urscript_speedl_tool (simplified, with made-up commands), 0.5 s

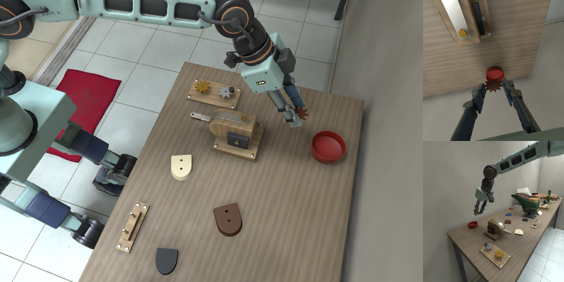R 153 589 387, 51 85 -15, 27 1 96, 43. Base. Camera 746, -5 88 47, 100 6 0

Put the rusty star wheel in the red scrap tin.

speedl(in_tool([-0.092, 0.009, 0.171, 0.04, -0.07, 0.10]), a=5)
rq_move(194)
set_base([0.000, 0.000, 0.000])
